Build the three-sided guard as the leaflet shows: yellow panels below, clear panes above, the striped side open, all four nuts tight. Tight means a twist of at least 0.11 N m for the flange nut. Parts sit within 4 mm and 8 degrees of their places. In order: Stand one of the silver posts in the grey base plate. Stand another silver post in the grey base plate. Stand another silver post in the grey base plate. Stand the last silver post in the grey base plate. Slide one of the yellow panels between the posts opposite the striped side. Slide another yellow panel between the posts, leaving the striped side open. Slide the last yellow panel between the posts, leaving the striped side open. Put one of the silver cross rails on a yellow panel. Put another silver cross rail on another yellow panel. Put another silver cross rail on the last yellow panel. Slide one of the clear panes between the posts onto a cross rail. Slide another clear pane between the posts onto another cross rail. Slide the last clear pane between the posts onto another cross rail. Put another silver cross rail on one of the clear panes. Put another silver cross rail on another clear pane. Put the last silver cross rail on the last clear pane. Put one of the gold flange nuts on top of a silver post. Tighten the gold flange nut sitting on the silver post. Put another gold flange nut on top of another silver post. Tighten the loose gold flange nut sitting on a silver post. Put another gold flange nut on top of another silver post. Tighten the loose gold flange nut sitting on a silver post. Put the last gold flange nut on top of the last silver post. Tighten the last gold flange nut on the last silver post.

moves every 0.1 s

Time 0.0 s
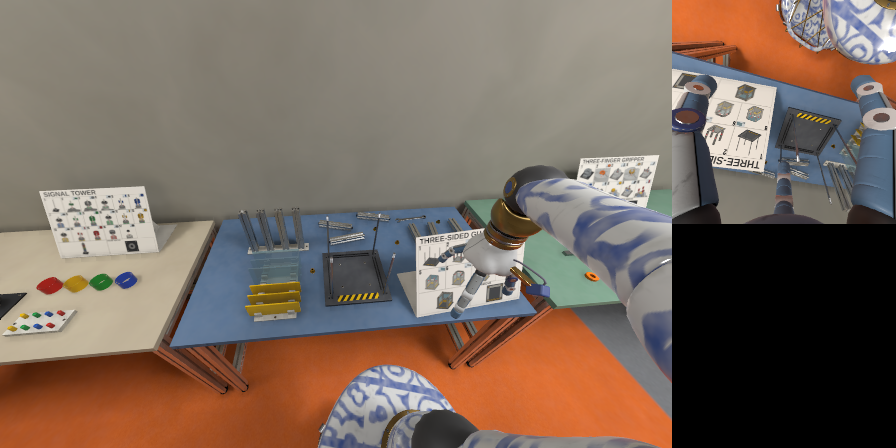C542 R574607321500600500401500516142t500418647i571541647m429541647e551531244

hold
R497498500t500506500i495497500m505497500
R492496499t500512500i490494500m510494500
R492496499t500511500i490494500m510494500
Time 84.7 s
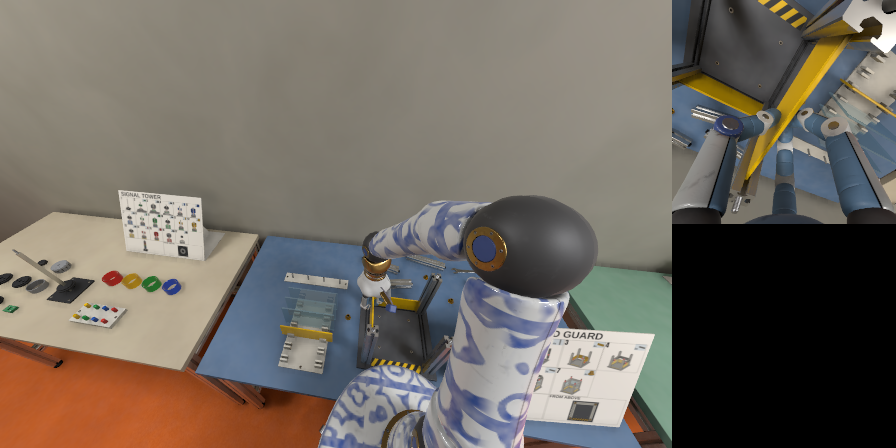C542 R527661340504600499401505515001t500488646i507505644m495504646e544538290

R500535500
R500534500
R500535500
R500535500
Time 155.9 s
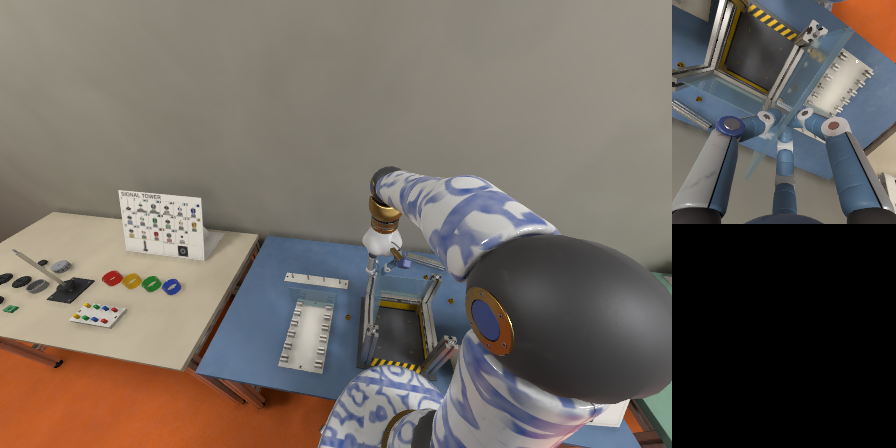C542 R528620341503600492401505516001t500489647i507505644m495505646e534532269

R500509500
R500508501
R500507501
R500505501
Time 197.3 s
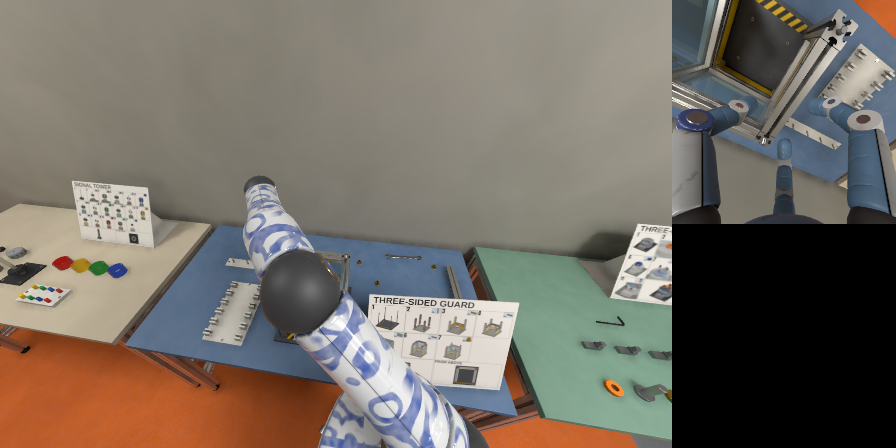C542 R461632362505600500401504514061t500460647i532519647m468519647e490556288

R562488510500500500500m497501500e524481498
R565503511e523485502
R566512511i501500500e521488506
R565516510500500500500e519492508
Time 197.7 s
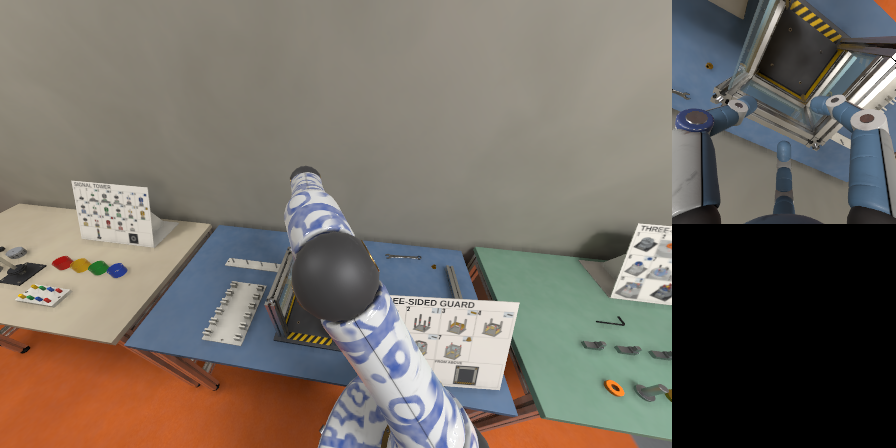C542 R488631367504600500401504514064t500460647i534520647m465520647e500549289

R565518510e518495511
R564518510e518498514
R565518510e518500516
R565518510500500500500e519503519
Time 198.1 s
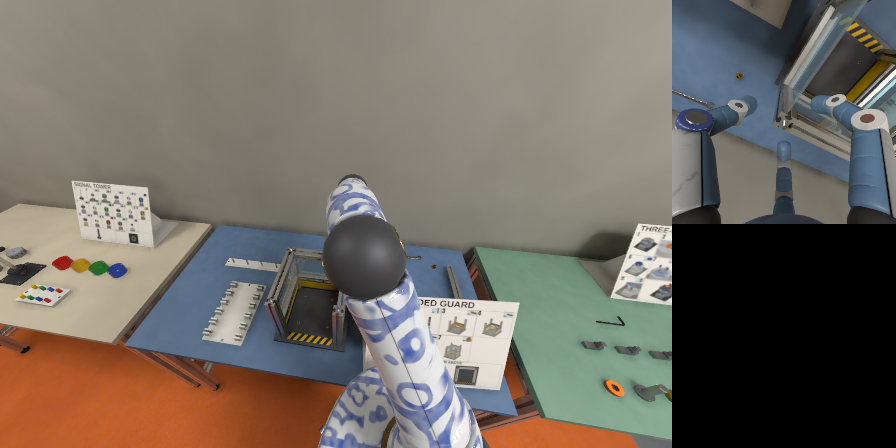C542 R515639371503600500401503513064t500460647i535520647m465520647e508548294

R564518510e520505521
R564518510e521507523
R564518510e522509524
R565518510501501500500e525511525
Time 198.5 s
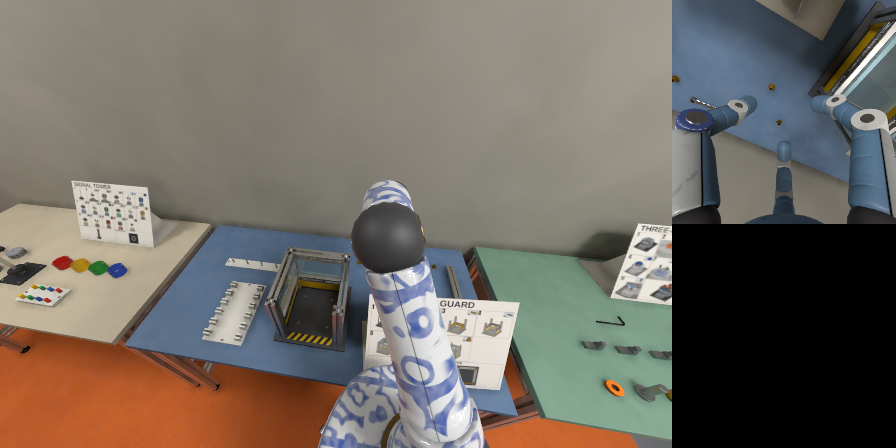C542 R543647375503600499401503513064t500460647i535520647m465520647e517551305

R564518510e527513526
R565518510501500500500e530516526
R565519510e533519526
R565519510e535522525
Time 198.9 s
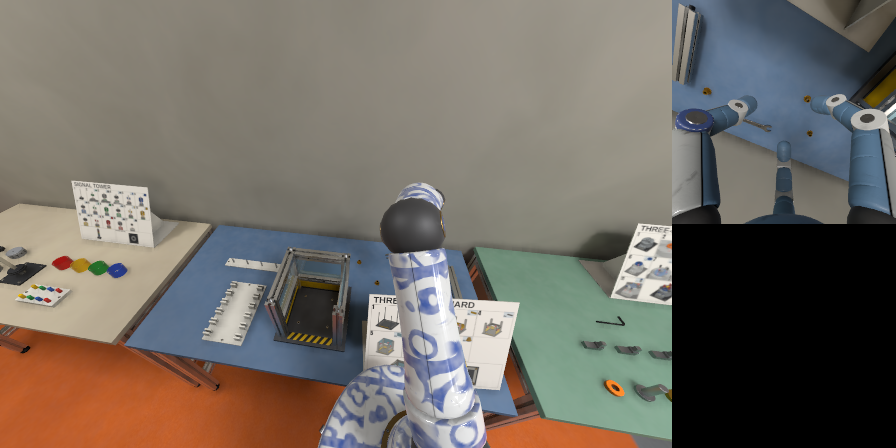C542 R570655379502600499401502514064t500460647i535520647m465520647e530558316

R564518510501500500500e538524523
R564519510e540527521
R563522510e543531520
R562527510e544536517
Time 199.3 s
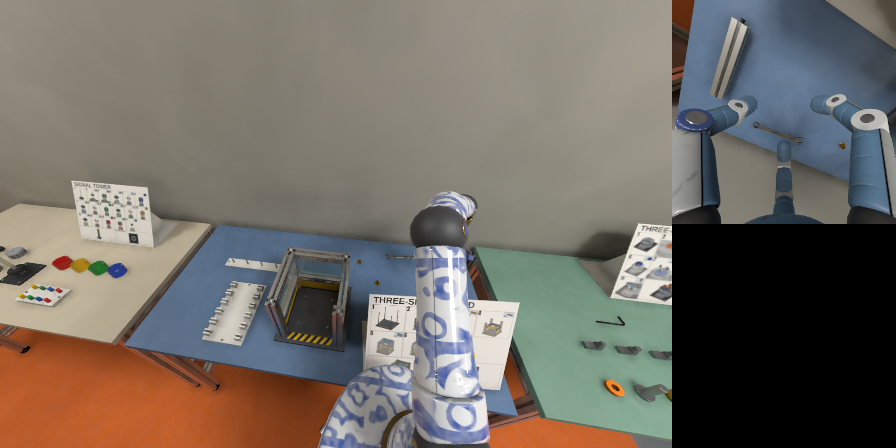C542 R598664383501600499401501514064t500460647i535520647m465520647e548570326

R556534509e543541515
R551541509
R539549507502500500500
R528553505
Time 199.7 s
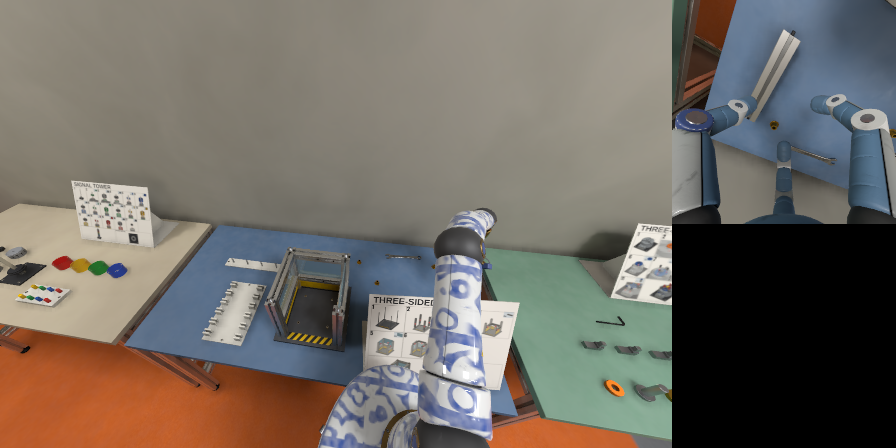C542 R619681386501600499401501513064t500460647i535520647m465520647e566590331

R515544503501501500500
R506532502
R500517502
hold
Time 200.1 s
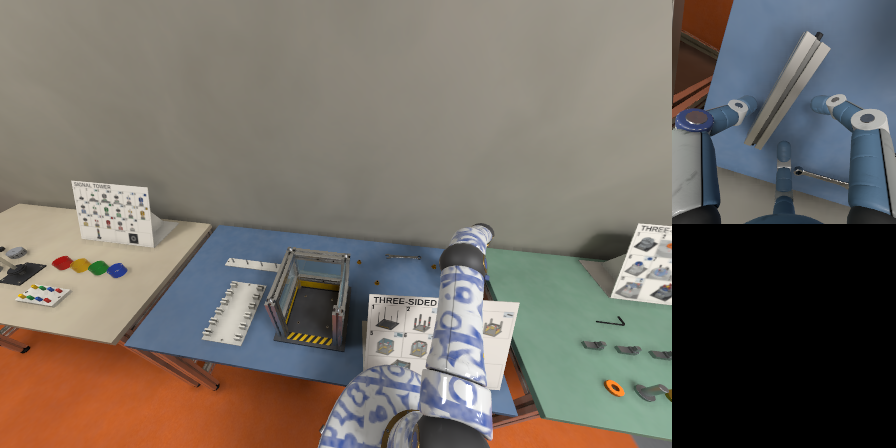C542 R623695387500600499401500514064t500460647i535520647m465520647e572601332

hold
hold
hold
hold
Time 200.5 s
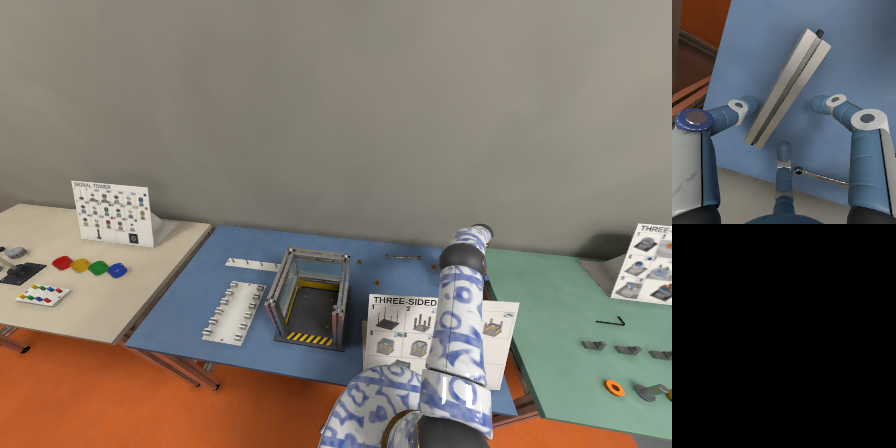C542 R623695387501600500401501514064t500460647i535520647m465520647e571601332

R500506499
R500513499t500503500i497499500m503499500
R500518500t500509500i493496500m507496500
R500519500t500512500i489494500m511494500
